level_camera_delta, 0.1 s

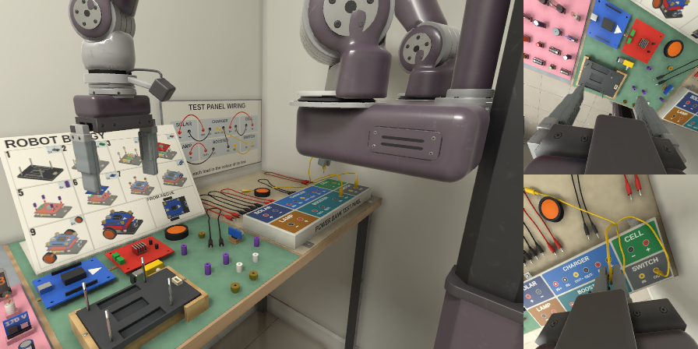R 213 218 930, -11 98 17, 83 0 56, 12. L -221 125 437, 0 100 0, 47 0 88, 94. Base. Camera 358, 0 27 96, 100 -1 0

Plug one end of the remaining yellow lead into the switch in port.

R553502499501513498498 L500500501 B500500500
